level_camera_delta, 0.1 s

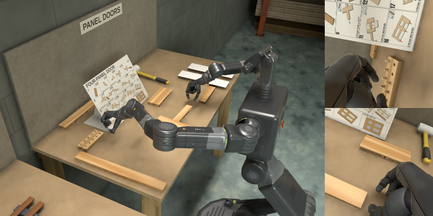R 189 1036 1618, -15 95 -27, -86 0 50, 15, tips 15 26 125, 15 67 125, 7 44 74, -10 40 66, -21 39 60. L -271 1012 1269, -50 81 -31, 60 6 -80, 14, tips 17 -26 106, 17 -66 108, 6 -44 74, -10 -40 66, -22 -39 59. Base. Camera 1100, 1 57 82, 100 -1 0

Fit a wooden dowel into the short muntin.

R500500500500500500501t500500500i500500501m500500500r500500499l500500500 L458506499488506514493t500496499i500503498m500500500r500500500l500500499 B500500500
